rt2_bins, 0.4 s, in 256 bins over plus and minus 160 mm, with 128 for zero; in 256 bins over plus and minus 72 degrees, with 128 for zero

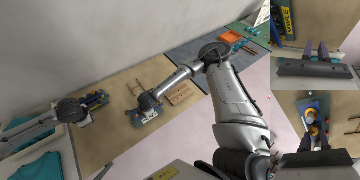R 328 -138 142, 0 0 -100, 99 11 0, 28. L 400 159 195, 0 0 -100, -99 -11 0, 21. Base. Head -24 62. Camera 218 -27 706, 42 -19 -89, -41 -91 0

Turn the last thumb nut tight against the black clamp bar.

0 127 144 128 128 128 128 178 128 128 128 128 128 128 197 128 128 128 128 128
